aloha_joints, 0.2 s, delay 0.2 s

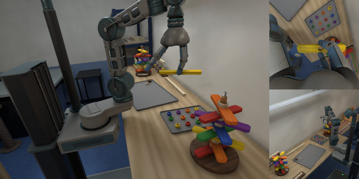R joints -17 49 -10 89 2 102 43, 439 -90 316, 0 1 -100, 22 -98 -1, 140, tips 0 -126 136, 32 0 165, 0 33 164, -126 0 136. Torso joints 589. Base. Camera 177 -643 498, 14 90 -42, 98 -19 -8
[-0.299, 0.861, -0.181, 1.552, 0.033, 1.773, 0.755, 0.87, 0.000, -0.126, 0.136, 0.032, 0.000, 0.165, 0.000, 0.033, 0.164, -0.126, 0.000, 0.136, 0.589, 0.000, 0.000, 0.000]

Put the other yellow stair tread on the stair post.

[-0.103, 0.812, 0.048, 1.259, -0.003, 1.832, 0.802, 0.85, 0.000, -0.126, 0.135, 0.027, 0.000, 0.164, 0.000, 0.030, 0.163, -0.126, 0.000, 0.136, 0.589, 0.000, 0.000, 0.000]
